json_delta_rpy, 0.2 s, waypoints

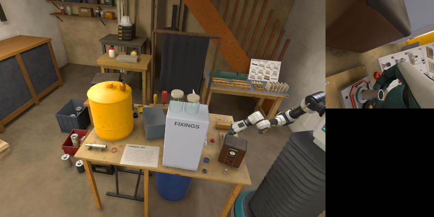R 357 -370 101, 6 -38 -92, 98 19 -1, 15, tips 15 32 124, 23 60 125, 7 62 125, -10 43 55, -22 42 51. Base. Camera 1132 532 1038, -18 -80 -57, -98 19 5

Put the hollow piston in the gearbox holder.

{"arm": {"position": {"x": 0.0, "y": -0.1, "z": 0.0}, "grip": 0.00, "thumb": {"thumb_x": 1.3, "thumb_y": 13.0, "thumb_z": -4.0}, "index": {"index_x": -0.3, "index_y": -5.0, "index_z": -1.9}, "middle": {"middle_x": -0.3, "middle_y": -6.8, "middle_z": -2.8}, "ring": {"ring_x": -0.2, "ring_y": -0.4, "ring_z": 0.2}, "little": {"little_x": 0.4, "little_y": -0.1, "little_z": 0.0}}, "base": {"forward": -0.1, "left": 0.0, "turn_left": 0.0}}
